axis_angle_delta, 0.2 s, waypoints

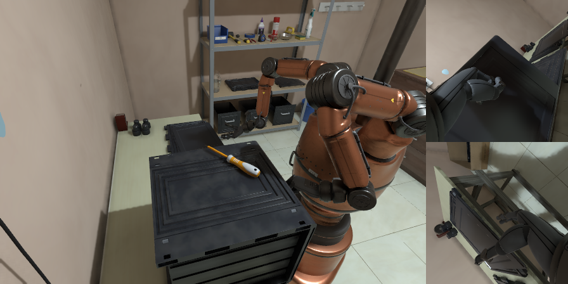R 410 -468 49, 96 -24 15, 9 -22 -97, 81, tips 12 -10 103, 20 89 104, 5 90 106, -9 34 56. L 407 172 208, 44 -36 -82, -63 53 -57, 0, tips 29 -54 86, 17 -36 53, 5 -33 54, -8 -32 49. Camera 776 612 788, -21 -78 -59, -97 26 1

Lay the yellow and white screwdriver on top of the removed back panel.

right position: -0.1 2.1 2.7; rotation: -0.67 -0.42 0.60 14.1; thumb: 0.0 0.0 0.0; index: 0.0 0.0 0.1; middle: 0.0 0.0 0.0; ring: 0.0 0.0 0.0
left position: 0.0 0.0 0.0; thumb: 0.0 0.0 0.0; index: 0.0 0.0 0.0; middle: 0.0 0.0 0.0; ring: 0.0 0.0 0.0
